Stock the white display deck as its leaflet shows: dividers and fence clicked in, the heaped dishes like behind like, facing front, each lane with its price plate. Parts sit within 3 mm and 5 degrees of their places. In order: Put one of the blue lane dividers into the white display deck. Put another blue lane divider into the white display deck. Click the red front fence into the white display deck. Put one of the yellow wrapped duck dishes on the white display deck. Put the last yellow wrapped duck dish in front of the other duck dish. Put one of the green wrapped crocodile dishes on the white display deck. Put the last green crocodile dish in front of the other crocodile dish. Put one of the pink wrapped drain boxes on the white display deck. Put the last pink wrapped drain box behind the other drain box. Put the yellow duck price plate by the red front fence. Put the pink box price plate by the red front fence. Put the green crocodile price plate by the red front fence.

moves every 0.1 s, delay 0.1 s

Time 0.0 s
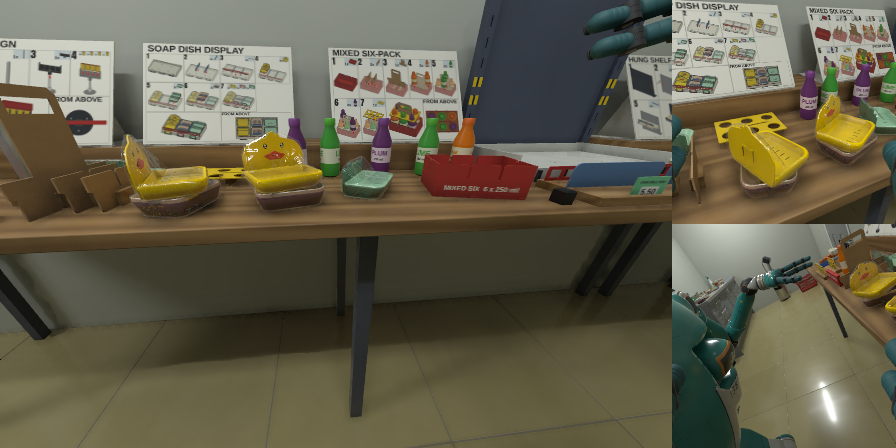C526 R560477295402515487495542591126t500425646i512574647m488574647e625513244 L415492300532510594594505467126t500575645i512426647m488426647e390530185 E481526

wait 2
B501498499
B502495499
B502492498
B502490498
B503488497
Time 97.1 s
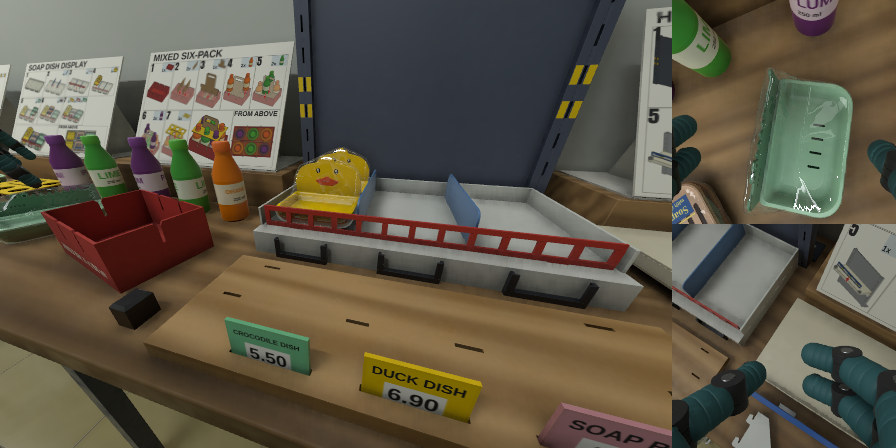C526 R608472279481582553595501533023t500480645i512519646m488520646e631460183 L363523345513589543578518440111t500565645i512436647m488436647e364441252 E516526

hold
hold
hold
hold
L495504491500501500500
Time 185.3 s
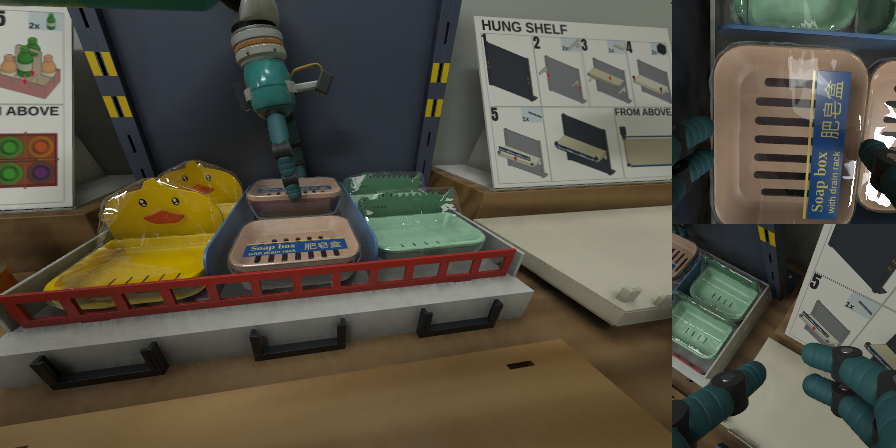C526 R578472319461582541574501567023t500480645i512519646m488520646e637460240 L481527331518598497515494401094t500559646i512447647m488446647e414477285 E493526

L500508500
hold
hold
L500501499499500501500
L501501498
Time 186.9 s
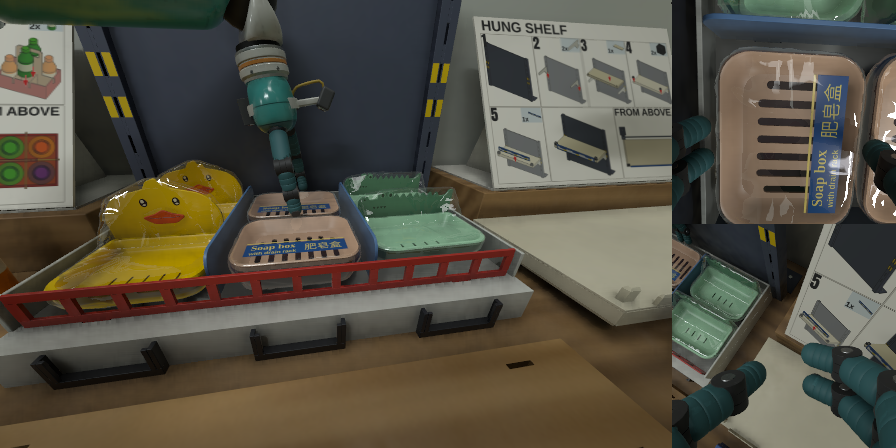C526 R578472319461582541574501567023t500480645i512519646m488520646e637460240 L482529330517599497514495401101t500562645i512444647m488445646e414478286 E493526

Lt500501500m500491500
Lt500499500m500492500
Lm500498500
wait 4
Lm500499500
L500499500498500499500m500500499
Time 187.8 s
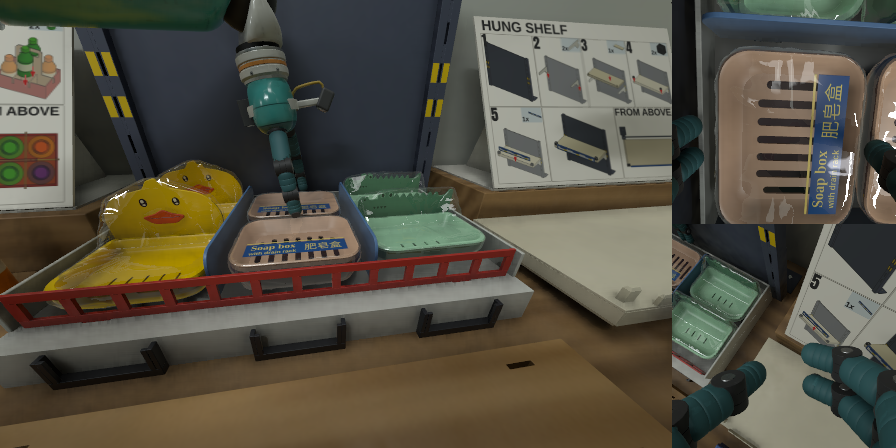C526 R578472319461582541574501567023t500480645i512519646m488520646e637460240 L481529330517599496514494401106t500562645i512439647m488438647e414478285 E493526

L501499499497500499500m500501500
L501499497
L500499496498500500500
L500500497
hold
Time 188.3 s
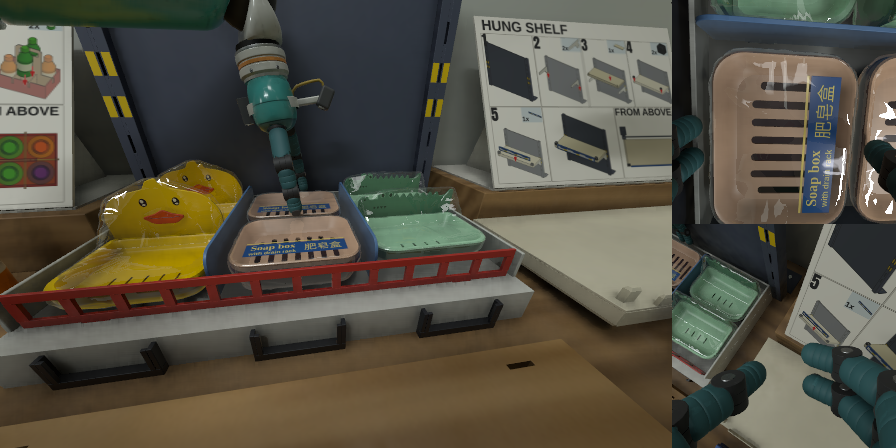C526 R578472319461582541574501567023t500480645i512519646m488520646e637460240 L482529329518598493514490401106t500562645i512439647m488438646e414478286 E493526

hold
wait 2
L500489500m500502501
L500478499500500500500m500503501
L500471499m500502500
L500471498
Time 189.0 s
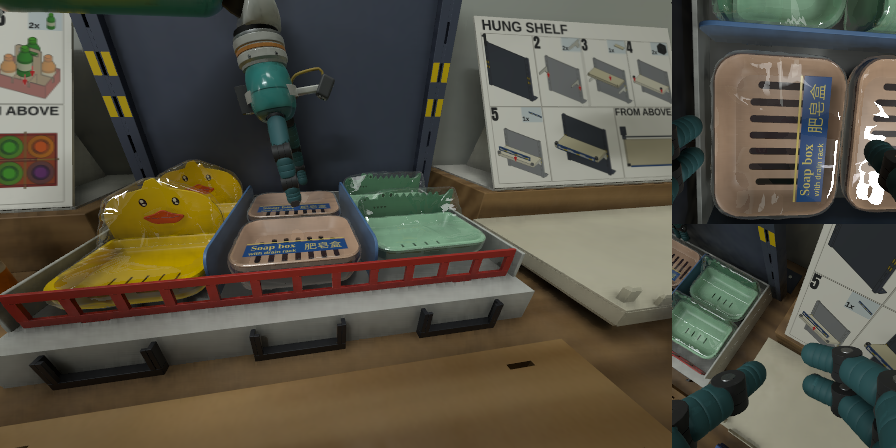C526 R578472319461582541574501567023t500480645i512519646m488520646e637460240 L482523329518598493514490401106t500562645i512439647m488439647e414474286 E493526

L501472491m500499500
L503474481m500499500
L505477470
L506480463
L505481461
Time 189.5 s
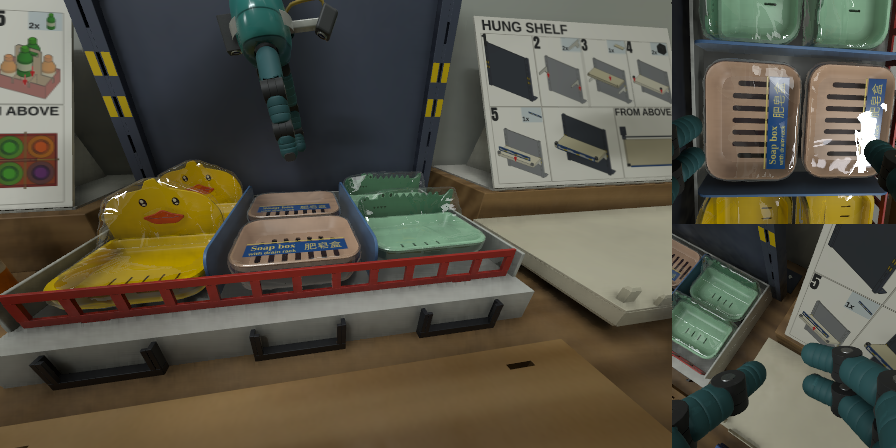C526 R578472319461582541574501567023t500480645i512519646m488520646e637460240 L483509319518598493514491401106t500562645i512439647m488439647e410468285 E493526

L505482462
L504486469
L504491478
L502495489
hold
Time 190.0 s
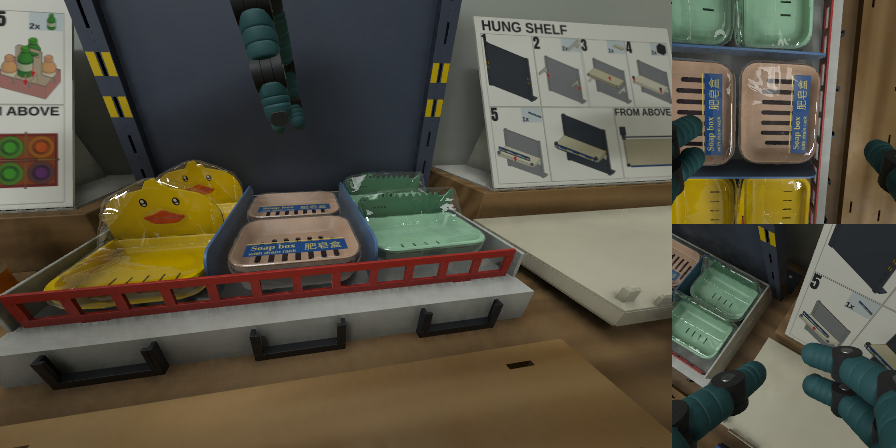C526 R578472319461582541574501567023t500480645i512519646m488520646e637460240 L486501303518598493514491401106t500562645i512439647m488439647e408466284 E493526

hold
hold
hold
hold
L500504506500500501500t500491500i500508500m500508500
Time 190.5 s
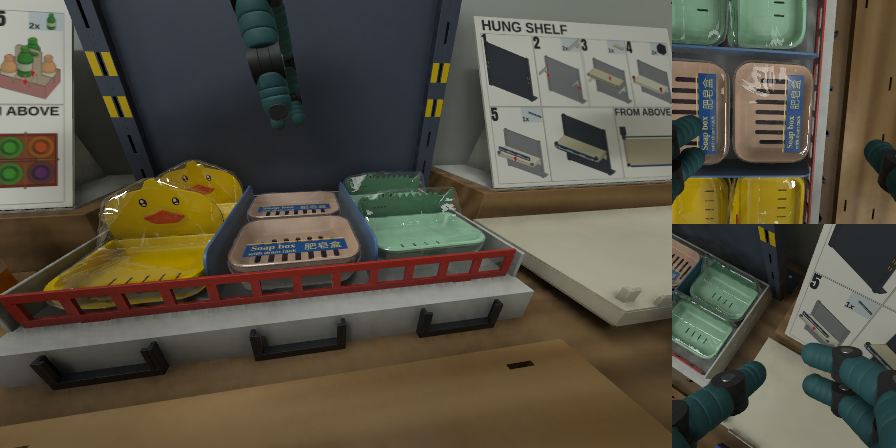C526 R578472319461582541574501567023t500480645i512519646m488520646e637460240 L486501302518598493514490401106t500562645i512439647m488439647e408466284 E493526

L499507512501500502500t500488500i500511500m500512500
L498510516501500503500t500489500i500511500m500512500
L497512519501500504500t500493500i500511500m500512500
L497513521502500504500t500496500i500512500m500512500
L497513522502500504500t500496500i500512500m500512500
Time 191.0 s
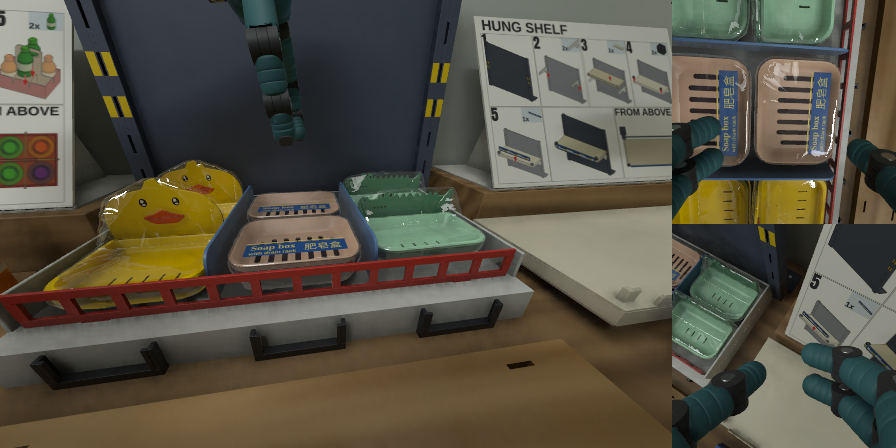C526 R578472319461582541574501567023t500480645i512519646m488520646e637460240 L484507311512599495515493401077t500550646i512454647m488455647e411467285 E493526

L497513523502501504500t500494500i500512500m500512500
L497514522502501504500t500492500i500512500m500511500
L497514522502500504500t500491500i500505500m500505500
L497514521501500504500t500490500i500505500m500504500
L497514520502500504500t500496500i500501500m500501500
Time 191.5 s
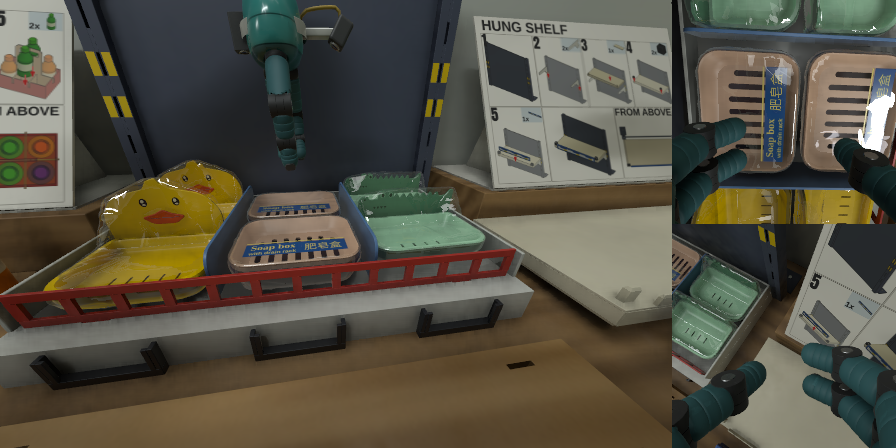C526 R578472319461582541574501567023t500480645i512519646m488520646e637460240 L483514324504600497514496401054t500539646i512467647m488468647e417468287 E493526

L498514517502500504500t500497499i500506499m500506499
L499514512502500503500t500497500i500502500m500502500
L499515507501500502500t500495500m500501500
L499515503
L500515501501500501500t500496499i500503499m500502499
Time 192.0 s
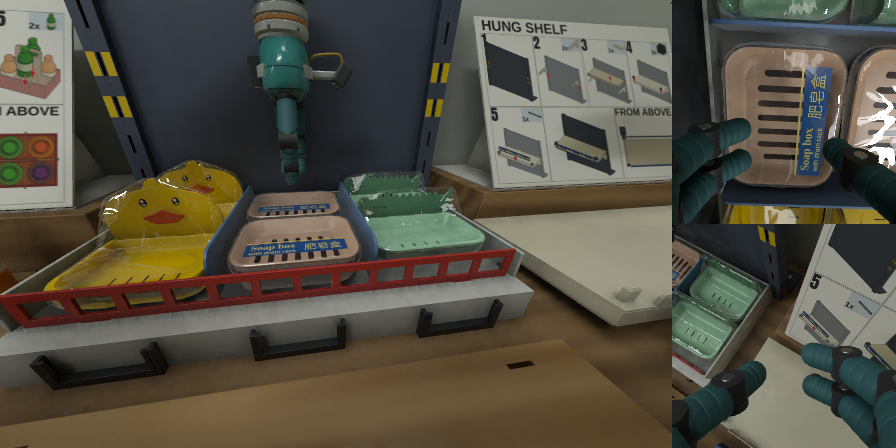C526 R578472319461582541574501567023t500480645i512519646m488520646e637460240 L482522329500600499514499401045t500533645i512470647m488471647e421470288 E493526

L500514500t500498500i500499500m500499500
L500512500500500500500i500499500m500499500
L500509500
L500507500
L500505500
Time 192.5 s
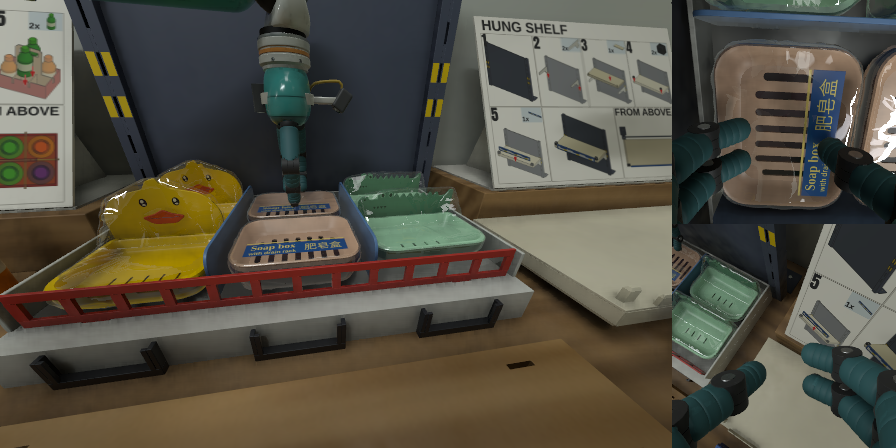C526 R578472319461582541574501567023t500480645i512519646m488520646e637460240 L482528329499600499514499401043t500531645i512470647m488470646e421473288 E493526

L500504500
L500503500
hold
hold
L503502500
L505502501
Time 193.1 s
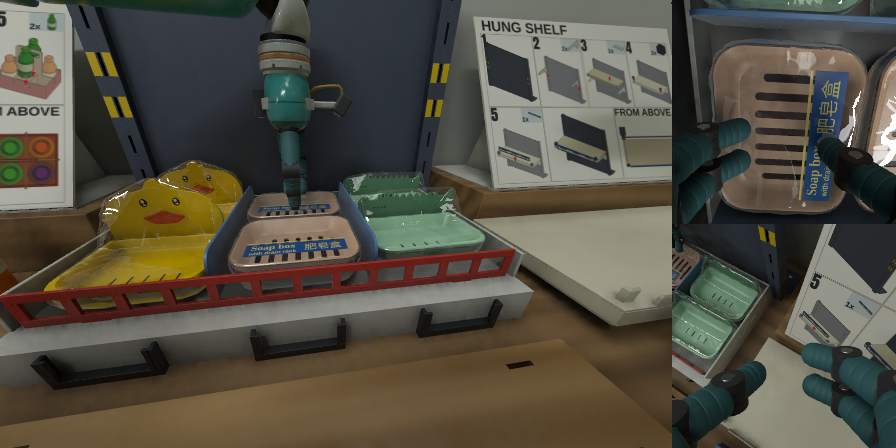C526 R578472319461582541574501567023t500480645i512519646m488520646e637460240 L482528330499600500514500401043t500531645i512470646m488470646e421474288 E493526

hold
L502502500
Li500499501
hold
Lm500499501
L502502501
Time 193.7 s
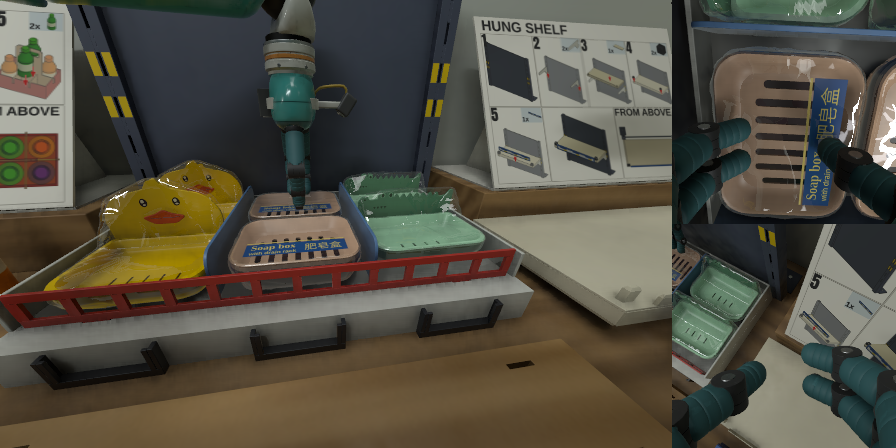C526 R578472319461582541574501567023t500480645i512519646m488520646e637460240 L483528330499600500514500401043t500531645i512470646m488470646e422474288 E493526

L503503502
L504503502i500498501
L505503501m500499500
hold
hold
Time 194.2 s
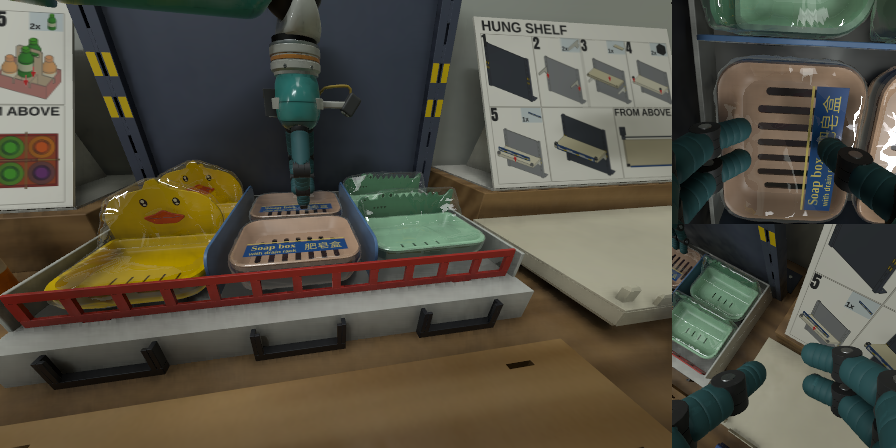C526 R578472319461582541574501567023t500480645i512519646m488520646e637460240 L485528331499600500514500401043t500531645i512471647m488470647e424473289 E493526

hold
L500497500
L500491500i500497501m500499500
L500480500i500499500
L500472498i500501499m500500499
L502468490m500501500
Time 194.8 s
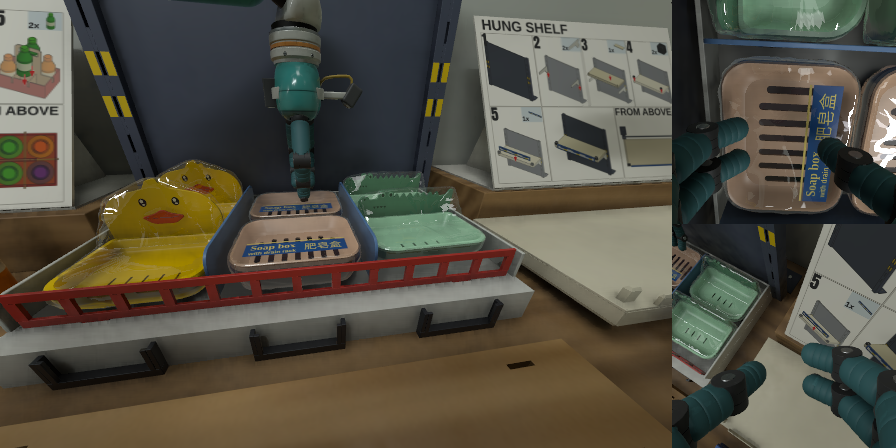C526 R578472319461582541574501567023t500480645i512519646m488520646e637460240 L485522330499600499514500401044t500531645i512469647m488470647e424469289 E493526

L503470480
L504474469e490484497
L506477462e489477496
L506479459e490478496
L506482460
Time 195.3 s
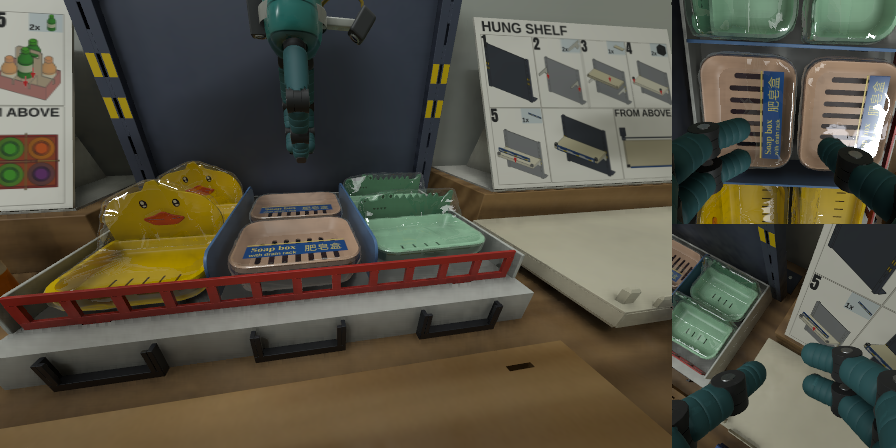C526 R578472318461582541574501567023t500480645i512519646m488520646e637460240 L487508316499600500514500401043t500531645i512470646m488470647e419460287 E493526

L505485468
L503489477
L501494488
hold
hold
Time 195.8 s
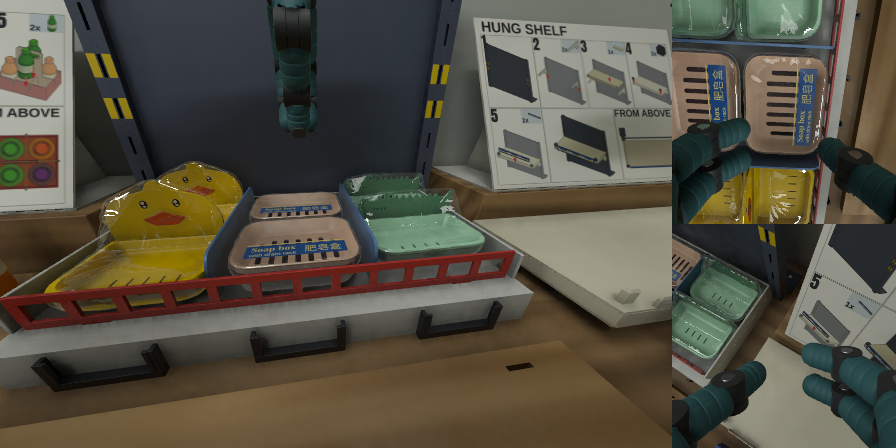C526 R578472318461582541574501567023t500480645i512519646m488520646e637460240 L489502303499600500514500401043t500531645i512470646m488471647e418457287 E493526

hold
hold
hold
B496499500
B486498500
B472496500
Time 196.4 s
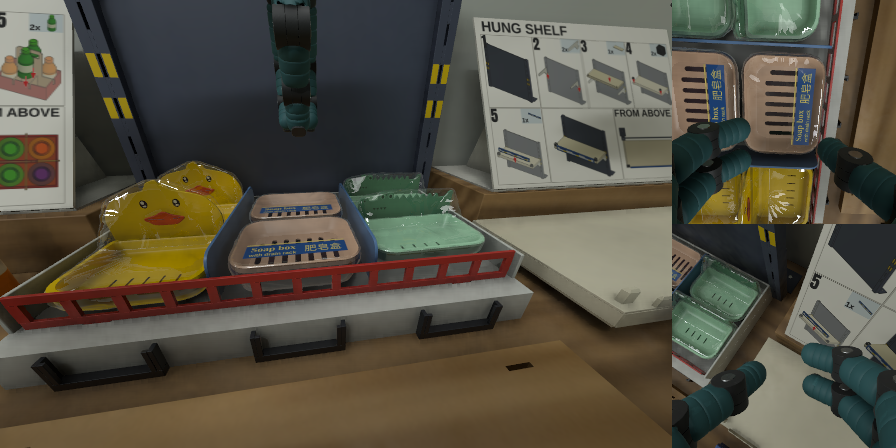C526 R578472319461583541574501567023t500480645i512519646m488520646e637460238 L489502303499600499514499401043t500531645i512470646m488471647e418457285 E493526

B458495500
B448494499
L501499497 B442493499
B442492500
B447493500
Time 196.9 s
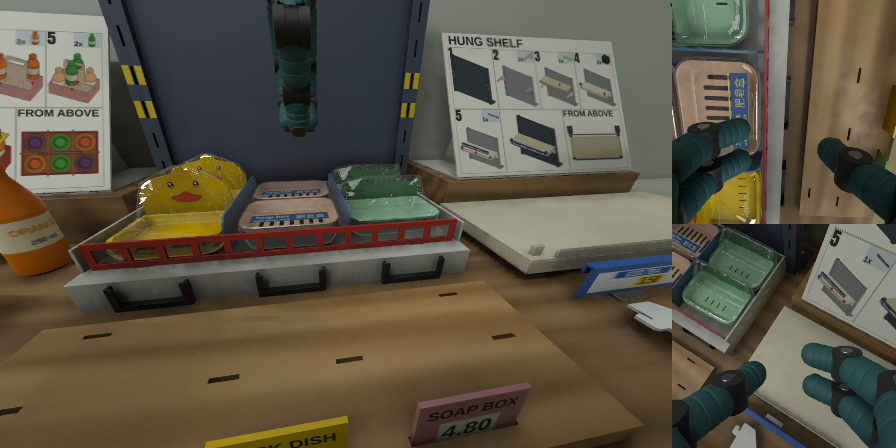C526 R578472318461582541574501567023t500480645i512519646m488520646e638460237 L489502303499600499514499401043t500531645i512470646m488471647e419457284 E493526

B455495500
B467496499
B482498500
hold
hold
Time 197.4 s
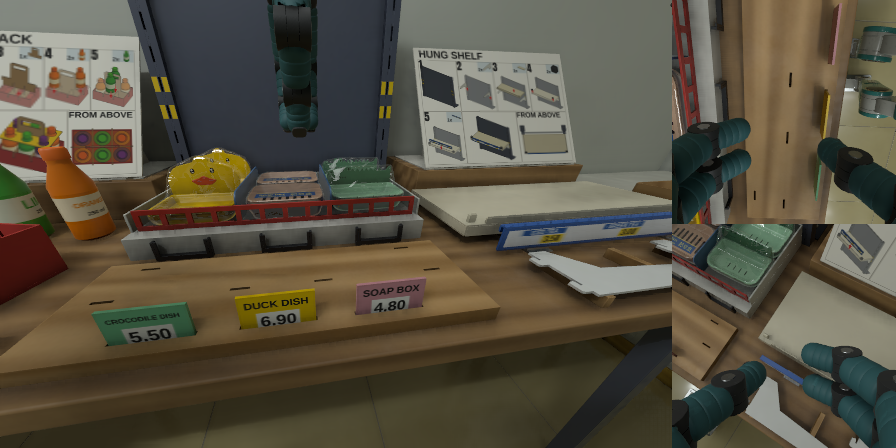C526 R578472318461582542574501567023t500480645i512519646m488520646e636460241 L489502303499600500514500401043t500531645i512470646m488471647e418457288 E493526

hold
hold
hold
hold
hold
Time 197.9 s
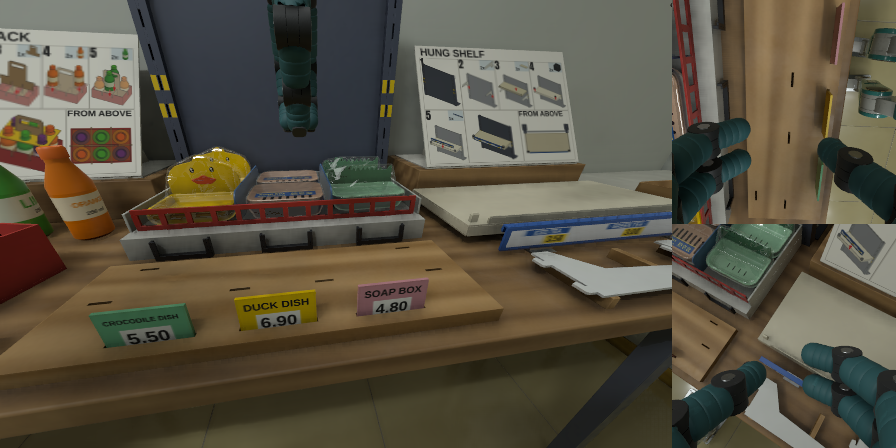C526 R578472318461582541574501567023t500480645i512519646m488520646e637460240 L489502303499600499514499401043t500531645i512470646m488471647e418457287 E493526

hold
hold
L497509492501500498500t500497500i500503500m500503500
L492520484503499495500t500489500i500511500m500510500
L488529478505499492500t500495499i500504499m500504499
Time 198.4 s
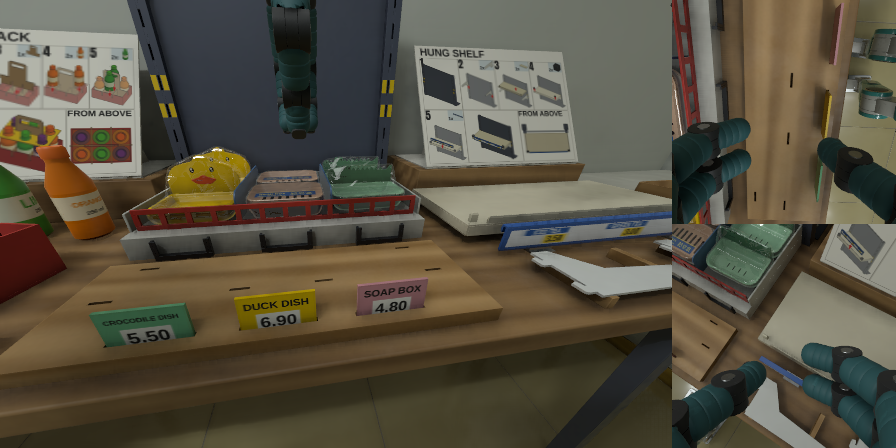C526 R578472318461582541574501567023t500480645i512519646m488520646e637460240 L488505301501600500514500401041t500530645i512471646m488472647e413460286 E493526

L487533474505499491500t500498500i500502500m500502500
L487536472505499491500t500499500i500501500m500501500
L488535474505499492500t500490498i500508499m500508499
L491529482504499494500t500498500i500502500m500503500
L495522491502499496500t500499500i500501500
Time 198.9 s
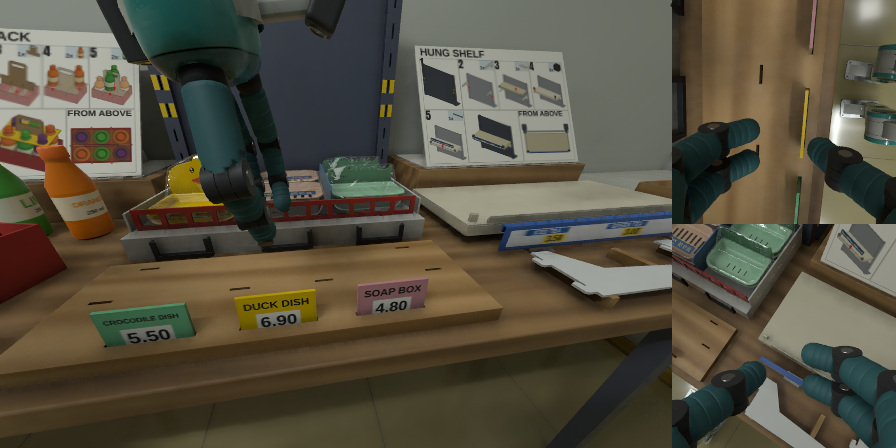C526 R578472318461582541574501567023t500480645i512519646m488520646e637460240 L482523287516598510517508402023t500520644i512479646m488479646e397473278 E493526

L499512497501500498500t500492498i500506498m500506498
L500504499t500500501i500502501m500501501
Lt500495499i500504499m500504499
Lt500504501i500498501m500498501
L500502500t500503501
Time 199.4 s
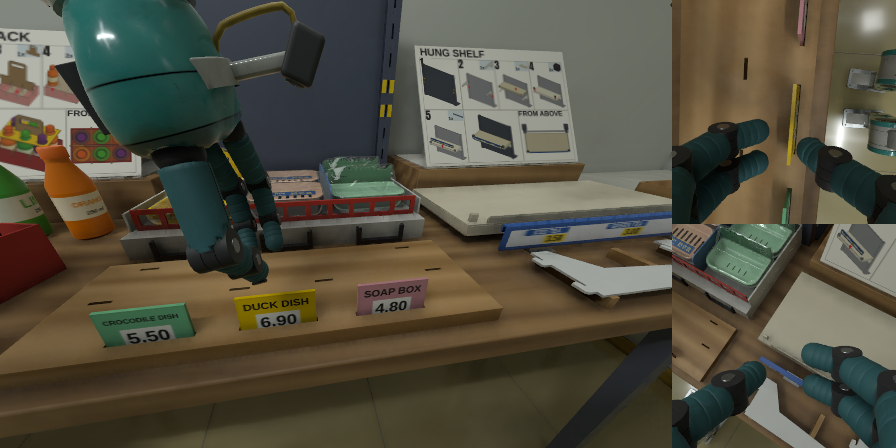C526 R578472318461582541574501567023t500480645i512519646m488520646e637460240 L481527286519597512517509402017t500517644i512483646m488483646e396476277 E493526

L501508500499500500500i500498501
L503515500
L504518500499500500500
L504517500
L503516500
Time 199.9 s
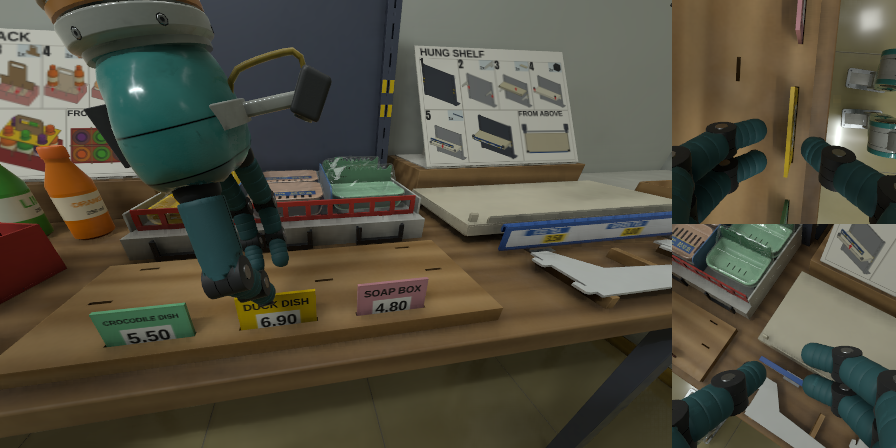C526 R578472318461582541574501567023t500480645i512519646m488520646e637460240 L482533286519598510518507402022t500520645i512481647m488481646e397480277 E493526

L503514500
L502509500
hold
hold
hold
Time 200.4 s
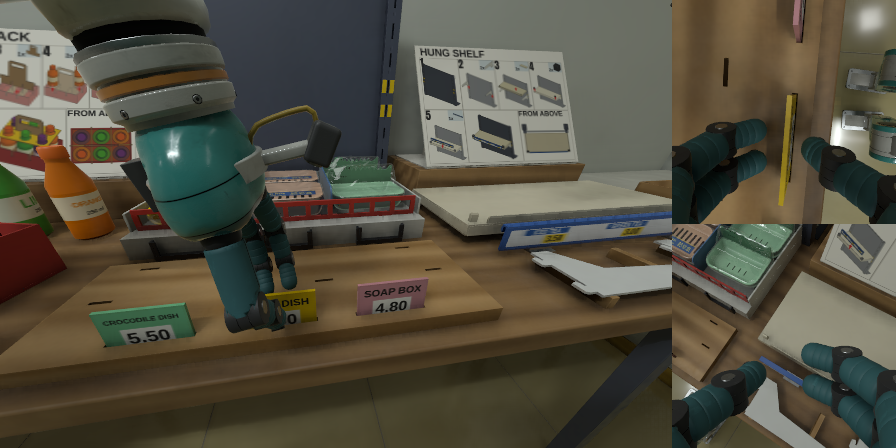C526 R578472318461582541574501567023t500480645i512519646m488520646e637460240 L483538286519598510518507402022t500520645i512481647m488481646e398483277 E493526

Lt500495500i500505500m500504500
hold
Lt500495500i500505500m500504500
Lt500495500i500505500m500504500
Lt500495500i500505500m500504500
Lt500495500i500505500m500504500
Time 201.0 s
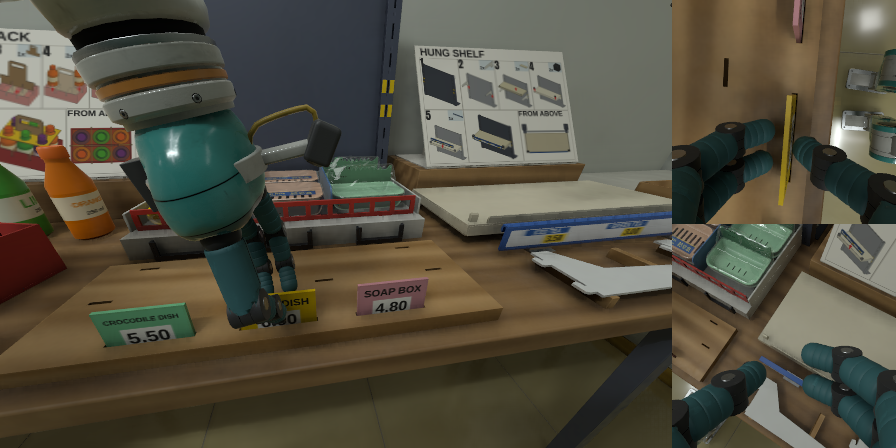C526 R578472318461582541574501567023t500480645i512519646m488520646e637460240 L483538286519598511518507402008t500513645i512487647m488487646e398483277 E493526

Lt500495500i500505500m500504500
Lt500495500i500505500m500504500
Lt500495500i500505500m500504500
Lt500501500i500501500m500505500
Lt500498499i500502499m500501500
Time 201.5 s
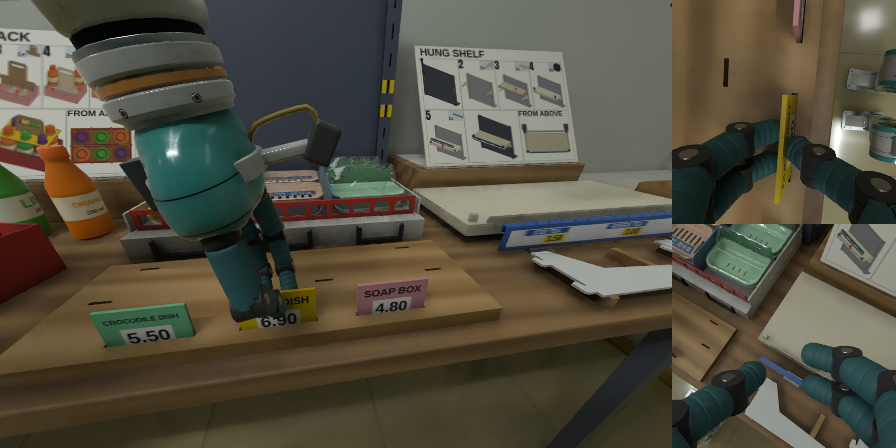C526 R578472318461582541574501567023t500480645i512519646m488520646e637460240 L483538286519598511518507402000t500509646i512491648m488491647e398483277 E493526

Lt500491495i500508496m500505497
Lt500482491i500513494m500510495
Lt500477488i500517492m500515493
L500492500t500479489i500517492
L499478500
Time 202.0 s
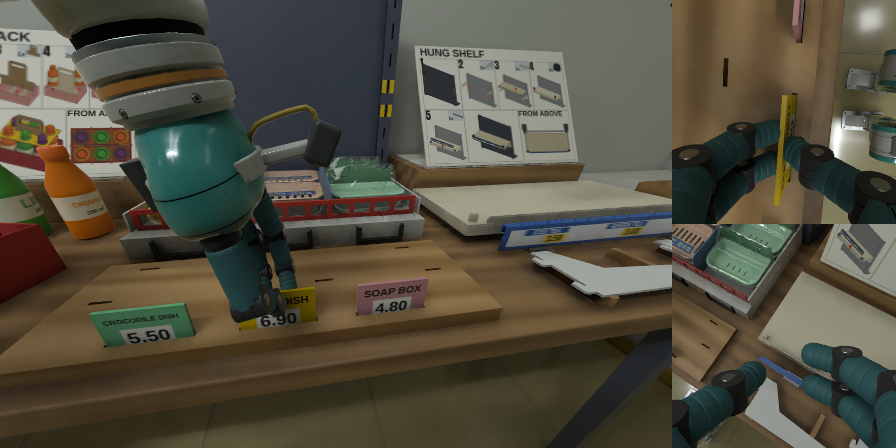C526 R578472318461582541574501567023t500480645i512519646m488520646e637460240 L483537286519598510518507402000t500506645i512492647m488492646e398482277 E493526

L493468505m500515493
L483465513501500501500
L472472521
L462486528501500500500
L457497532501500500500
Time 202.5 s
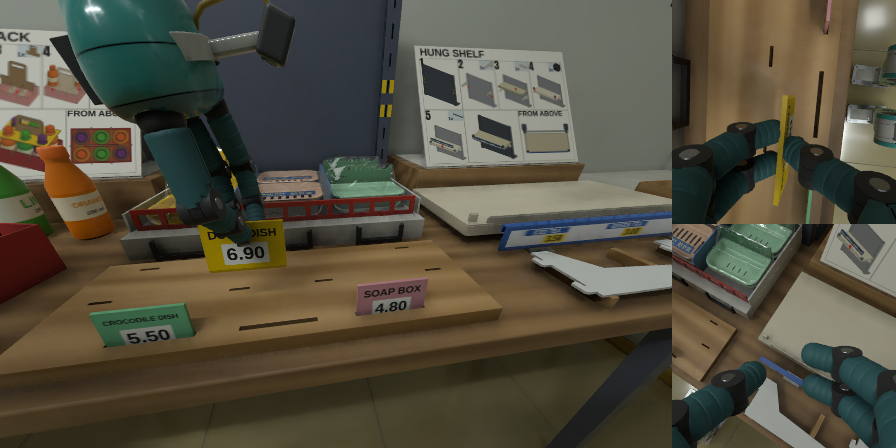C526 R578472318461582541574501567023t500480645i512519646m488520646e637460240 L472523294518598512518509402000t500506645i512492647m488492646e388472272 E493526

L456500533
L456500533502500501500
L456500533e482492481
L459501532502500500500
L462503529502500500500
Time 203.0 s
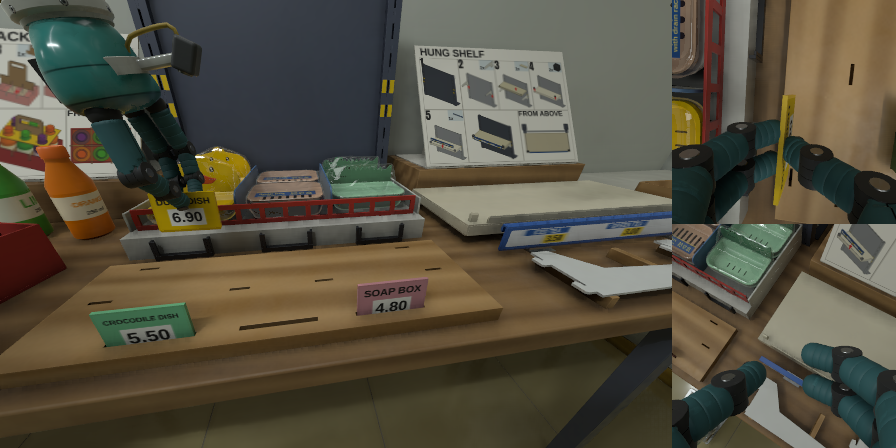C526 R578472318461582541574501567023t500480645i512519646m488520646e637460240 L449523312518597514517511402000t500506645i512492647m488492646e377469261 E493526

L471508522
L484515512501500501500
L493516505
hold
hold
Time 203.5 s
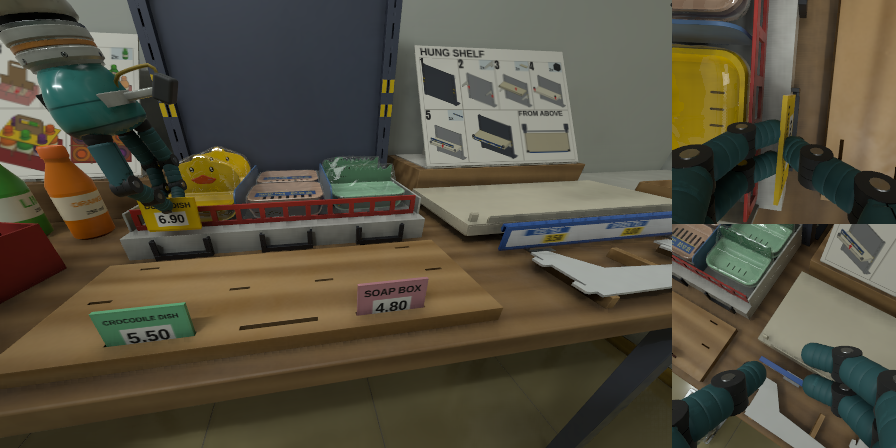C526 R578472318461582541574501567023t500480645i512519646m488520646e637460240 L440528319517597516517513402000t500506645i512492647m488492646e375471258 E493526

hold
hold
L501502499502499500500
L501503499503499500500
L501503498503499500500
L501503498503499500500
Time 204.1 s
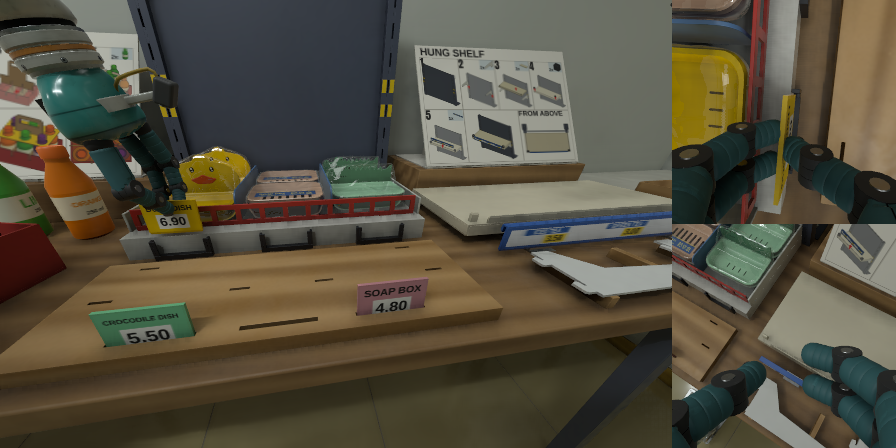C526 R578472318461582541574501567023t500480645i512519646m488520646e637460240 L440529318517597519518515403000t500506645i512492647m488492646e375472257 E493526

L500505499
L500506501
L500507501
L500508501
hold
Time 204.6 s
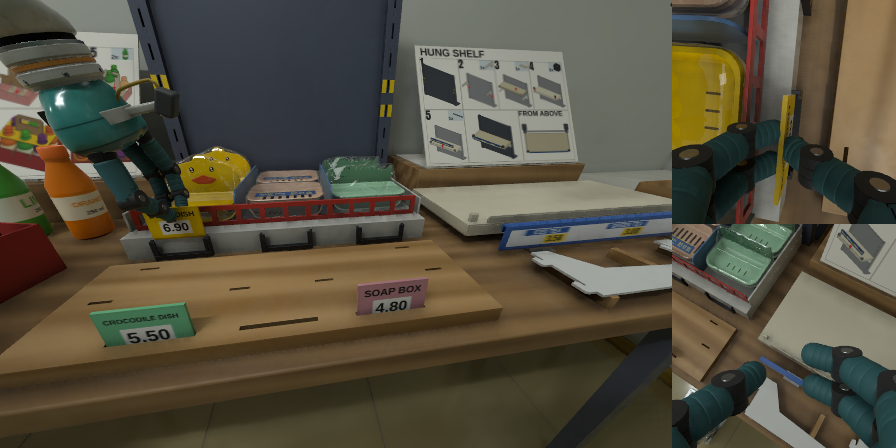C526 R578472318461582541574501567023t500480645i512519646m488520646e637460240 L440532318517596521519517403000t500506645i512492647m488492646e374473257 E493526

hold
L500500500t500481490m500516492
hold
hold
L500501499504500501500
L500503499508500502500
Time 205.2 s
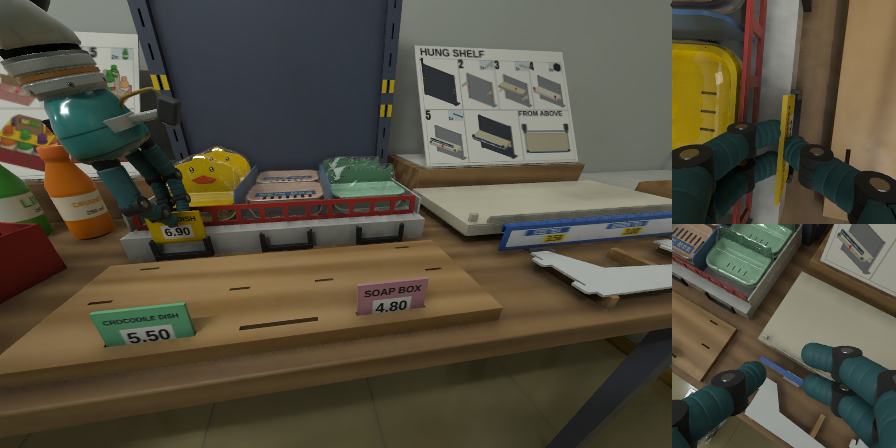C526 R578472318461582541574501567023t500480645i512519646m488520646e637460240 L440533318516596523519520404000t500507645i512492647m488492646e374473256 E493526

L500504498511500502500
L500504498512500502500
L500504499512500502500
L500504500511500502500
L500504499511500502500
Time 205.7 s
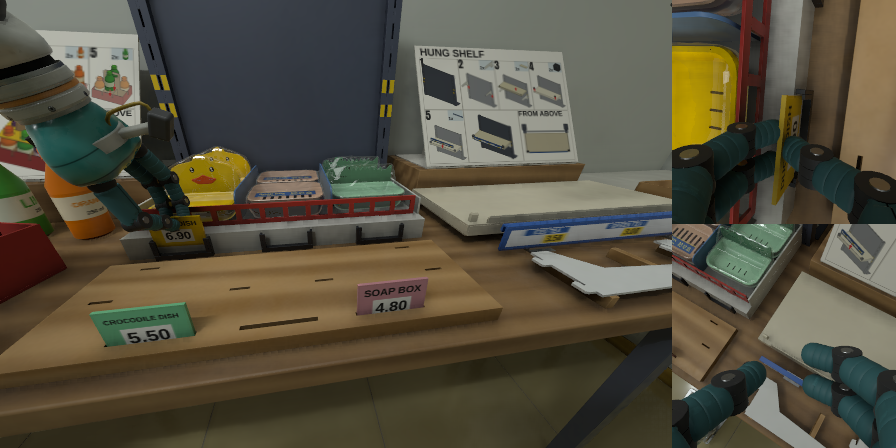C526 R578472318461582541574501567023t500480645i512519646m488520646e637460240 L440535318513590542518540410000t500507645i512492647m488492646e371475252 E493526

L500505499512500502500
L499505500512500502500
L499505500512500502500i500519491
L499505500510500502500
L500505501508500501500
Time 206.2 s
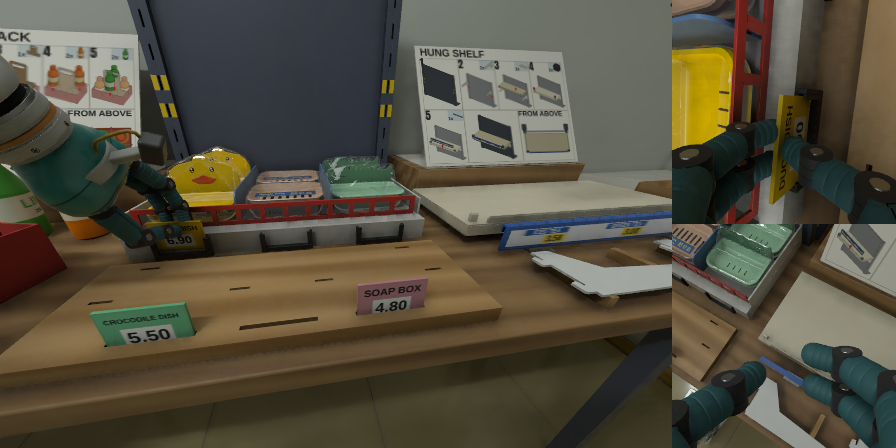C526 R578472318461582541574501567023t500480645i512519646m488520646e637460240 L440537317510580559516558420000t500506645i512491648m488492646e369480248 E493526

L500503502505500501500
hold
Lt500482491i500521489
L499501502501500500500
hold
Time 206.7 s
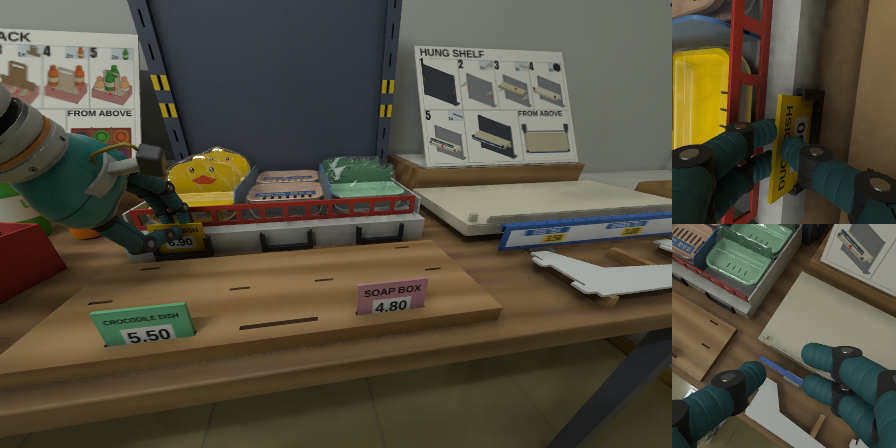C526 R578472318461582541574501567023t500480645i512519646m488520646e637460240 L440538317510577563515561422000t500506645i512491648m488492646e369481247 E493526

hold
Lt500487494i500516492m500513494
Lt500495498i500506498m500505498
Lt500501500i500499500m500499500
Lt500502500i500498500m500498500
Lt500503500i500498499m500497499
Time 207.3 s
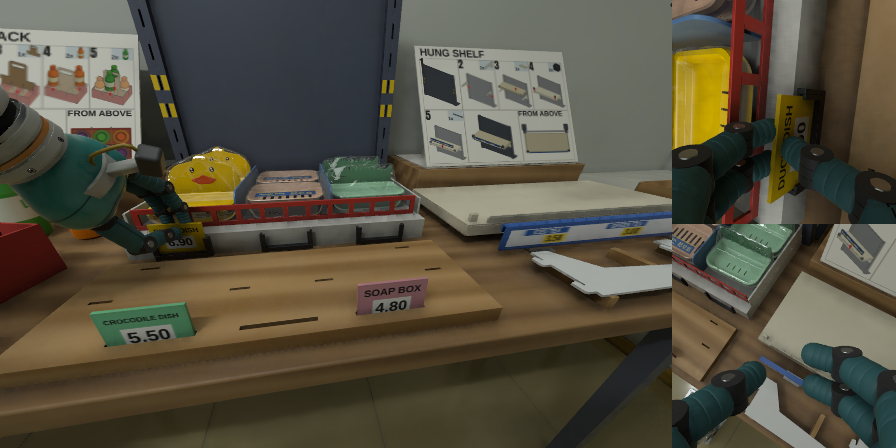C526 R578472318461582541574501567023t500480645i512519646m488520646e637460240 L440538318510577563515561423001t500507645i512488649m488490647e369481247 E493526

Lt500505500i500497499m500497499
Lt500509500i500495498m500494499
Lt500509501m500495500
Lt500505501i500498499m500498500
hold
